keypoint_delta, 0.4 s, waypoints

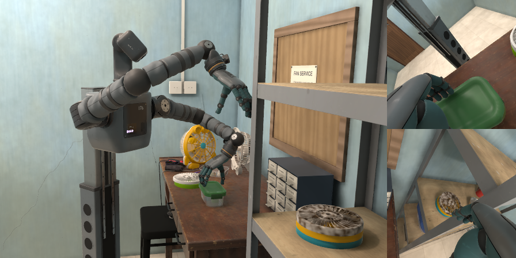R 132 127 1130, 0 100 0, 82 0 -57, 96, tips 15 -12 123, 21 106 124, 4 106 125, -13 107 122, -28 104 102. L 91 489 1527, 0 100 0, 98 0 21, 70, tips 15 -2 124, 21 -87 125, 4 -88 125, -12 -89 121, -28 -89 109. Camera 1328, 0 16 99, 100 -1 0

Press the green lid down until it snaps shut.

R500500500 L499509500496500499505499501t500497500i500501500m500503500r500502500l500500500
